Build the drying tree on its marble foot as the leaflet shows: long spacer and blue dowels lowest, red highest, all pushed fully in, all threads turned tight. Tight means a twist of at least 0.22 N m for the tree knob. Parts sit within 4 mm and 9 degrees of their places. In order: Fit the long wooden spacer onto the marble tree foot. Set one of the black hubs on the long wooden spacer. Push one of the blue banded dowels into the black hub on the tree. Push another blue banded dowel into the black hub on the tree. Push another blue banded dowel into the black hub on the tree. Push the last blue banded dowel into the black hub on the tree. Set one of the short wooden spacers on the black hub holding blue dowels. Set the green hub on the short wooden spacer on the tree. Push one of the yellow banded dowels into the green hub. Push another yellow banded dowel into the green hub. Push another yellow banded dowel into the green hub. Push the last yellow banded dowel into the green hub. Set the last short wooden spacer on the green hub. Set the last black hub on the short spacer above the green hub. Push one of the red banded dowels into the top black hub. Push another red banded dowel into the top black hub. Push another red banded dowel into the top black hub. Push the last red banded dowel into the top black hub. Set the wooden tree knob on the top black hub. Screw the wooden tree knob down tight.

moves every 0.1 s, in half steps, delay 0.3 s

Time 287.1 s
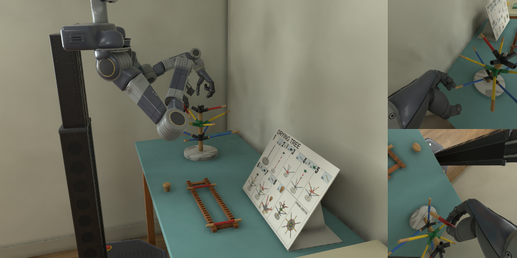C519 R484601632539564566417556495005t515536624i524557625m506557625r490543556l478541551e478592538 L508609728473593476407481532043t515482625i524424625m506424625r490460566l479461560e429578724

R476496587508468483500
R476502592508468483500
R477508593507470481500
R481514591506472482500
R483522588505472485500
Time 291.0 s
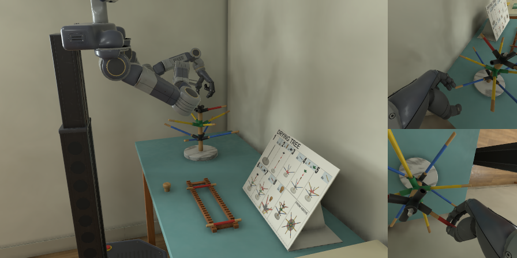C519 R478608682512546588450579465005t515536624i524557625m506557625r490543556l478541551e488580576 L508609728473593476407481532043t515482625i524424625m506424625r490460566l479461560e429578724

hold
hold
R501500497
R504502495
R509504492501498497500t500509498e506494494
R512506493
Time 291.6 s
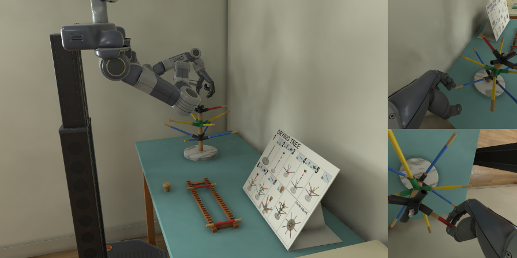C519 R478608682512546588450579465005t515536624i524557625m506557625r490543556l478541551e488581575 L508609728473593476407481532043t515482625i524424625m506424625r490460566l479461560e429578724

R512506493498500497500
R509508492498500497500
R509508492498500497500
R509506492
R510504494501500497500
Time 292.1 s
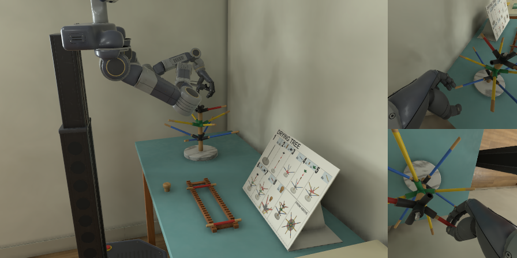C519 R482610681513547587452580464006t514536625i524556625m506557625r490543556l478541551e489580574 L508609728473593476407481532043t515482625i524424625m506424625r490460566l479461560e429578724

R509502495
R504500495
hold
hold
Rt501508498i499496499m500496499 Lt500495500i500503500m500504500
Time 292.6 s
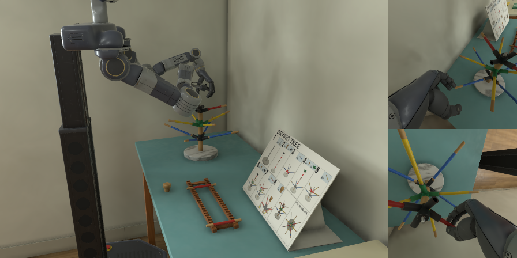C519 R484611680514547587454581464006t514536625i524556625m506557625r490543556l478541551e489580573 L508609728473593476407481532043t515482625i524424625m506424625r490460566l479461560e429578724

Rt500503499i500499499m500499499 Lt500487500i500511500m500512500
Rt500499500i500501500m500501500 Li500511500
Rt500498500i500502500m500502500 Lt500497499i500501500m500501499
Rt500497500i500503500m500503500 Lt500493498i499503499m500503499r500500498l500499498
Rt500496500i500504500m500504500 Lt500499500i500501500m500501500r501500500l500499500
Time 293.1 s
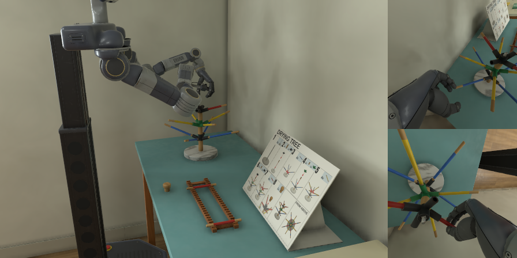C519 R484611680514547587454581464007t514535625i524557625m507557625r490543556l478541551e489580573 L508609728473593476407481532028t515474625i524431625m506432625r490460566l479461560e429578724

Rt500496500i500505500m500504500r500498504l500500503 Lt500495499i500504500m500504500r500500499l500500499
R498500497t501498500r500499504l500499503 Lt500494498i500504499m500504499r500500497l500500497
Rr500498507l501498506 Lt500501500i500502500m500501500r500500501l500500501
Rr500499504 Lt500501500i500499500r500500501l500500501
R497496495r499500503l500500503 Lt500498500i500501500m500501500r500499500l501500500
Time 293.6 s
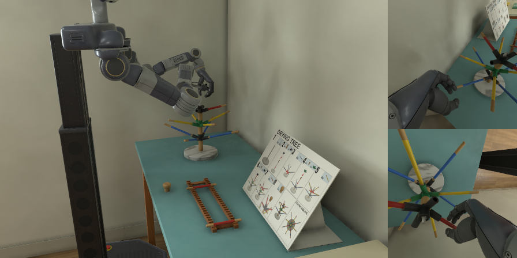C519 R485611680514547587454581464017t514530625i524562625m507562625r490542558l478541553e489580573 L508609728473593476407481532017t515468623i524436625m506436625r490460565l479461559e429578724

R487482478r500500502l500500502 Lt500504501i500498500m500499500r500500501l500500501
R480466459500502504500r500500502 Lt500500501i500501500m500501500r500500501l500500501
R491450447501508513500r500500502 Lt500496499i500503500m500503499r500500498l500500498
R511438444501514521500r500500502l501500501 L499496491t501492498
R531434451500518528500r500499501 L500492469501504497500t500503501i500499501m500498501r500500501l500500501e500500500
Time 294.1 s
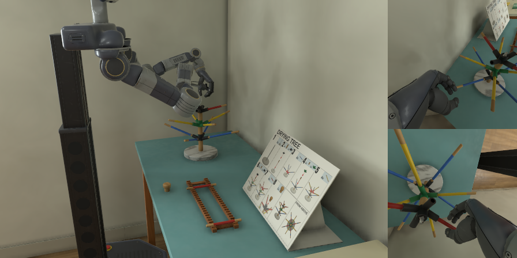C519 R483609677514547587454581464018t515530625i524564625m507563626r490541564l478540558e489580571 L508609728473593476407481532016t515468623i524436625m506437624r490460565l479461559e429578724

R549436461500518531500 L502486442500510496500r500500502l500500502
R558440472502518529500 L504482418499514494500
R559444478502520529500 L506478403499518494500r500500501
R560444483502520529500 L505476396500520493500
R561444484500520528500 L504474395499522491500e516510488
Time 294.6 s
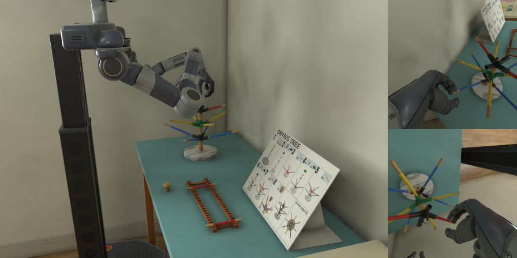C519 R491593665515550585432568473018t515530625i524564625m507563626r490540566l479539559e491579562 L508607720474594477408483536016t515468624i524437626m506437625r490460565l478461559e428579724

R561446489500520528500 L505476392498522492500e521506488
R562446490500520528500 L505478392498522492500e526506484
R566442493502520527500 L501482394499522491500
R568440492502520527500 L498488393499520491500
R565440491502520527500e517446516 L491502393499520491500
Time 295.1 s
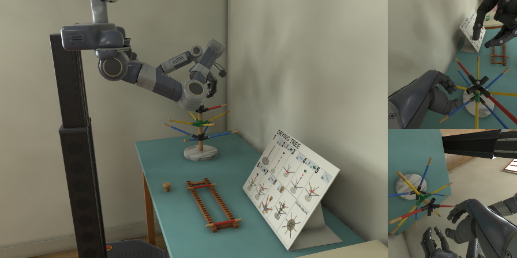C519 R506580661517553583414549486018t515530625i524564625m507563626r490540566l479539559e495572563 L510602695476595481415489552018t515469625i524437626m506437625r490460566l478461559e432583720

R560442491501518525500 L483516395498522489500
R552448489501516518500 L476530400498522489500
R539456488500512512500 L471542405499520491500e494532471
R520474490500506507500 L467554415499518491500e485534472
R502490496501502502500 L465560419499518491500
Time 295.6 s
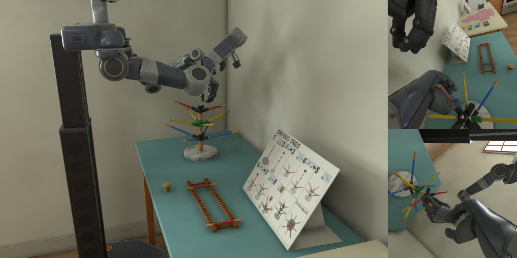C519 R526563659517557580403523504018t515530625i524564625m507563626r490540566l479539559e499559567 L509602663482597485428497570018t515469625i524437626m506437625r490460566l478461559e437588713

L467562419499518491500
R499500498 L470564420501518490500
L473564418501518490500
L477562416499516491500
L483560414499516491500
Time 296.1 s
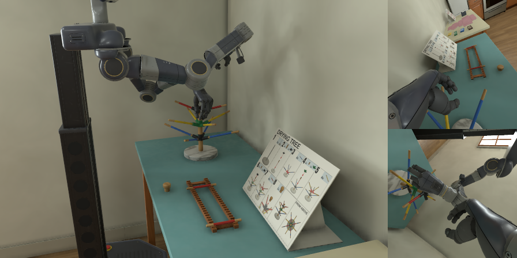C519 R530558658518558580402518508018t515530625i524564625m507563626r490540566l479539559e500553569 L502616643487598488440502580018t515469625i524437626m506437625r490460566l478461559e433598705

L489558413498516489500e512512469
L494554410499514491500e522506470
L501550408499512491500e531502467
L504548406499512491500e539498464
L507546407499512491500e546494460
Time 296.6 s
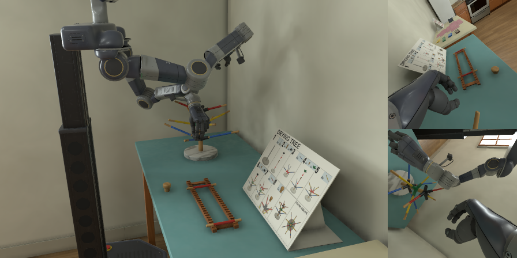C519 R530558658518558580402519508018t515530625i524564625m507563626r490540566l479539559e500553569 L497635617494599489456507589018t515469625i524437626m506437625r490460566l478461559e432605695

L511544407498510492500e549490454
L513542406498510492500e552486447
L514542412498508492500e550484444
L515544421498508492500
L511548444499506494500
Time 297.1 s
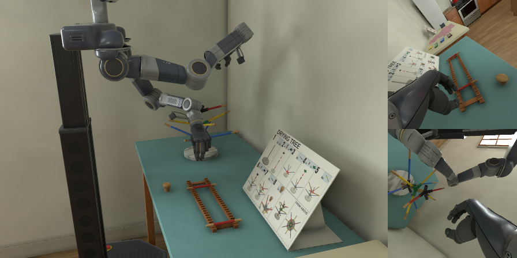C519 R530558658518558579402519508018t515530625i524564625m507563626r490540566l479539559e500553569 L499647594499599490466509594018t515469625i524437626m506437625r490460566l478461559e444604684

L506546471
L504528491498500497500
hold
hold
hold
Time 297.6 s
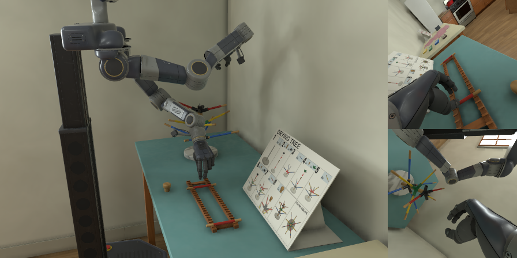C519 R530558658518558580402519508018t515530625i524564625m507563626r490540566l479539559e500553569 L502660577503599489473511596018t515469625i524437626m506437625r490460566l478461559e453601671

hold
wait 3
R495500503
hold
hold
hold
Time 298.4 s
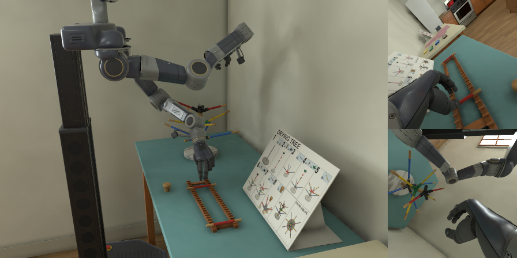C519 R530558658518558580402519508018t515530625i524564625m507563626r490540566l479539559e500554569 L503661576504599488473512596018t515469625i524437626m506437625r490460566l478461559e452601670

L497518502
R497498499 L497536502
L496540500
L497534499
L497528499
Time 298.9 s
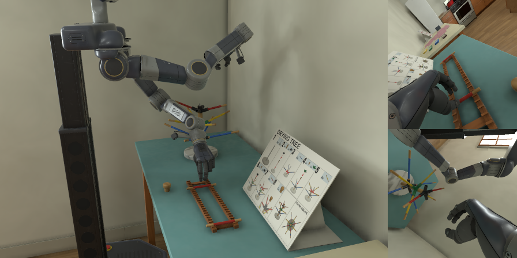C519 R530558658518558580402519508018t515530625i524564625m507563626r490540566l479539559e500554569 L503664577504599489473512596018t515469625i524437626m506437625r490460566l478461559e452601670

L498522501500500500500
L498512501
hold
hold
hold
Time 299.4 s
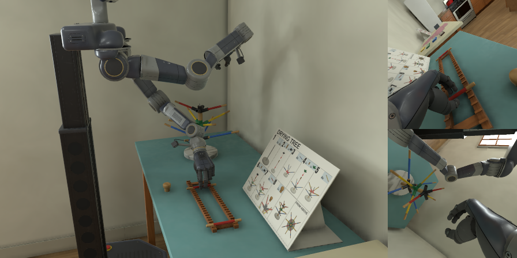C519 R530558658518558580402519508018t515530625i524564625m507563626r490540566l479539559e500554569 L503672577503599489473512596018t515469625i524437626m506437625r490460566l478461559e451602667

Lt500494500i500506500m500505500
hold
Lt500494500i500506500m500505500
Lt500495500i500507500m500505500
Lt500500499i500501500m500505500
Lt500495498i499503498m500502499
Lt501490497i499505498m500502498r500500498l501500498
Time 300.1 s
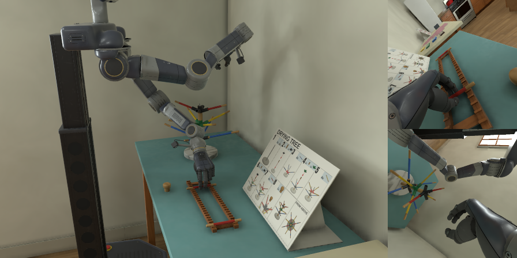C519 R530558658518558580402519508018t515530625i524564625m507563626r490540566l479539559e500554569 L503672577503599489473512596009t515465625i524442626m506441625r490460566l478461559e451603667

Lt501488497i499505498m500502498r500500497
L498494501i499506498m499503498l501500497
L497488499m499505498r500500497
L497476499r500500497l500500498
L498464501l500500498
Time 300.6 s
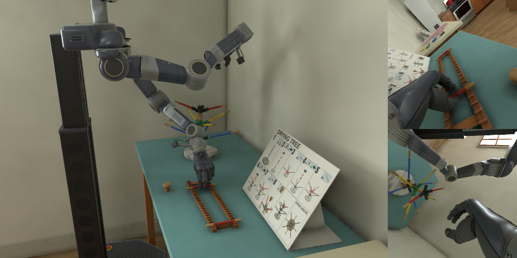C519 R530558658518558580402519508018t515530625i524564625m507563626r490540566l479539559e500554569 L503672577503599489473512596006t515463625i524443626m507442625r490460564l479461558e451603667

L498456501m500504498r500500497l500500498e509492515
L498456501e511490514
L497468499r499500497l500499498
L497484499
hold
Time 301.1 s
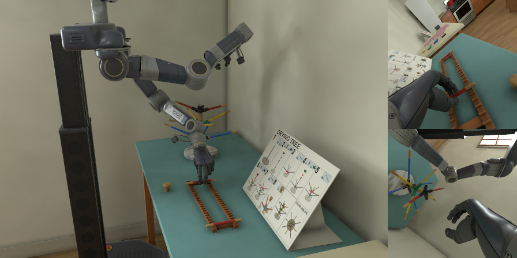C519 R530558658518558580402519508018t515530625i524564625m507563626r490540566l479539559e500554569 L503667577504599488473512596006t515464625i524443626m506443625r491460561l479461555e451602669

Lr500499499l500499499
hold
hold
L491474524500498500500r500499499l500499499
L486450550501496497500
L480442571501490497500
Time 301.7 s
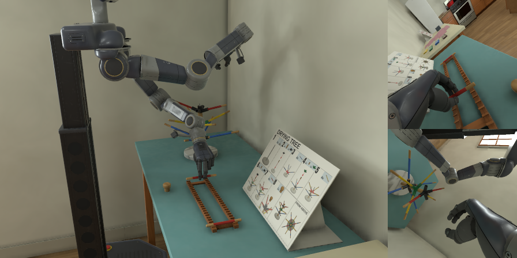C519 R530558658518558580402519508018t515530625i524564625m507563626r490540566l479539559e500554569 L503661577503599489473512596006t515463625i524443626m506442625r490459557l478459552e452601670

L477444582502486496500r500498499
L477444586503484493500e430522550
L479442588503482493500e426520540
L480442587503482493500e426520529
L483444588503482493500e430516519
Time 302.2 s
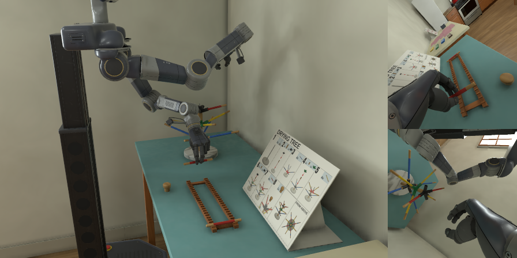C519 R530558658518558580402519508018t515530625i524564625m507563626r490540566l479539559e500554569 L499650591507599489467512594006t515463625i524443626m506442625r490458556l478458551e441605682

L486442585503482493500
L489442586506480494500
L491440585506480494500
L495440585505480492500
L500438584503480493500
